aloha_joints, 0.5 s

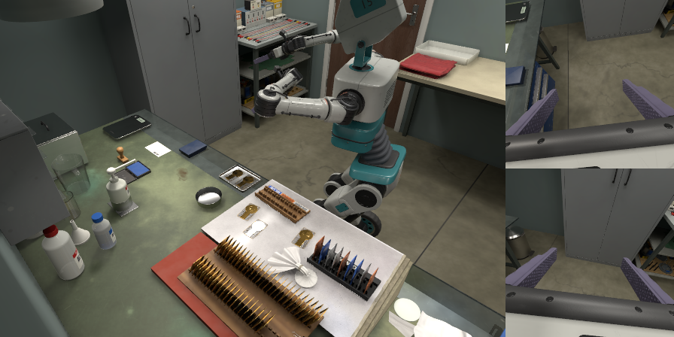R joints 109 44 -101 103 44 -69 79, 680 -237 259, 87 -14 -47, -16 -99 0, 128. L joints 106 44 -96 132 60 -77 82, 486 106 163, 66 -14 -73, -21 -98 0, 128. Torso joints 249. Base. Camera -284 1445 942, 43 -67 -60, -86 -52 -3
[1.855, 0.762, -1.677, 2.301, 1.046, -1.346, 1.423, 1.00, 1.907, 0.767, -1.764, 1.792, 0.761, -1.209, 1.379, 1.00, 0.249, 0.000, 0.000, 0.000]

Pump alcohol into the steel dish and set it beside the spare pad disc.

[1.853, 0.772, -1.678, 2.306, 1.041, -1.342, 1.420, 1.00, 1.906, 0.757, -1.763, 1.786, 0.761, -1.215, 1.382, 1.00, 0.249, 0.024, 0.001, 0.071]
